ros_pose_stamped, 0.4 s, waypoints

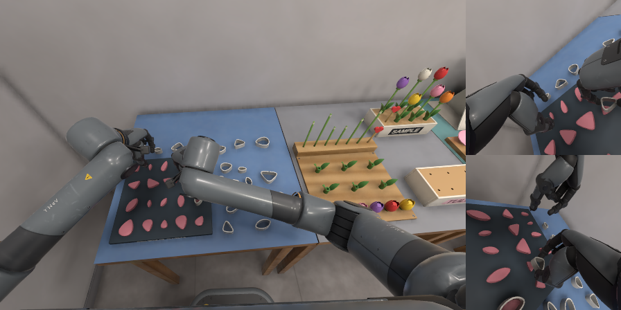R 486 133 61, 0 -1 -100, 81 59 0, 10, tips 16 27 123, 25 64 125, 6 44 66, -13 42 59. L 519 251 117, 1 0 -100, -100 1 -1, 22, tips 17 -19 124, 26 -73 125, 6 -44 74, -13 -40 66. Base. Head -2 52. Camera 125 -1 617, 61 -2 -79, -3 -100 0
right_pose: {position: {x: 0.4864, y: 0.1327, z: 0.0608}, orientation: {x: 0.453, y: 0.891, z: -0.004, w: 0.004}}
right_gripper: {position: 0.0104}
right_thumb: {thumb_x: 0.0164, thumb_y: 0.0272, thumb_z: 0.1232}
right_index: {index_x: 0.0251, index_y: 0.0644, index_z: 0.1247}
right_middle: {middle_x: 0.0056, middle_y: 0.0438, middle_z: 0.0658}
right_ring: {ring_x: -0.0134, ring_y: 0.0415, ring_z: 0.0589}
left_pose: {position: {x: 0.5186, y: 0.2506, z: 0.1167}, orientation: {x: -0.704, y: 0.710, z: -0.005, w: 0.002}}
left_gripper: {position: 0.0223}
left_thumb: {thumb_x: 0.0167, thumb_y: -0.0194, thumb_z: 0.1238}
left_index: {index_x: 0.0259, index_y: -0.0727, index_z: 0.1246}
left_middle: {middle_x: 0.0056, middle_y: -0.0438, middle_z: 0.0744}
left_ring: {ring_x: -0.0131, ring_y: -0.0401, ring_z: 0.0664}
base: {forward: 0.0000, left: 0.0000, turn_left: 0.000}
head: {pan: -0.030, tilt: 0.909}

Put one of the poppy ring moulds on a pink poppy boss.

right_pose: {position: {x: 0.4858, y: 0.1360, z: 0.0551}, orientation: {x: 0.453, y: 0.892, z: -0.002, w: 0.003}}
right_gripper: {position: 0.0000}
right_thumb: {thumb_x: 0.0179, thumb_y: 0.0333, thumb_z: 0.1221}
right_index: {index_x: 0.0242, index_y: 0.0582, index_z: 0.1230}
right_middle: {middle_x: 0.0056, middle_y: 0.0438, middle_z: 0.0657}
right_ring: {ring_x: -0.0133, ring_y: 0.0416, ring_z: 0.0589}
left_pose: {position: {x: 0.5186, y: 0.2496, z: 0.1168}, orientation: {x: -0.705, y: 0.710, z: -0.004, w: 0.003}}
left_gripper: {position: 0.0226}
left_thumb: {thumb_x: 0.0167, thumb_y: -0.0189, thumb_z: 0.1237}
left_index: {index_x: 0.0262, index_y: -0.0727, index_z: 0.1245}
left_middle: {middle_x: 0.0056, middle_y: -0.0439, middle_z: 0.0745}
left_ring: {ring_x: -0.0133, ring_y: -0.0400, ring_z: 0.0666}
head: {pan: -0.033, tilt: 0.908}
